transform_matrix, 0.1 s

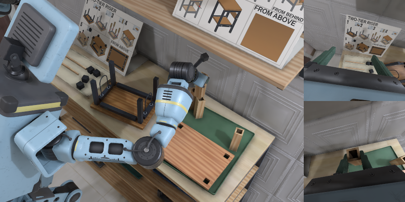R 676 -442 264, 73 1 -68, 1 -100 0, 33. L 489 341 351, 76 0 -65, -1 -100 -1, 110. Base. Camera -161 -914 1158, 50 45 -74, 67 -74 1
right matrix: 0.682 0.012 0.731 0.676 0.007 -1.000 0.010 -0.442 0.732 -0.001 -0.682 0.264; gripper: 0.033
left matrix: 0.646 -0.006 0.763 0.489 -0.012 -1.000 0.003 0.341 0.763 -0.011 -0.646 0.351; gripper: 0.110
base: 0.000 0.000 0.000

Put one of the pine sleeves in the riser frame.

right matrix: 0.681 0.091 0.726 0.658 0.058 -0.996 0.070 -0.377 0.730 -0.005 -0.684 0.273; gripper: 0.000
left matrix: 0.646 -0.005 0.763 0.489 -0.012 -1.000 0.003 0.341 0.763 -0.011 -0.646 0.351
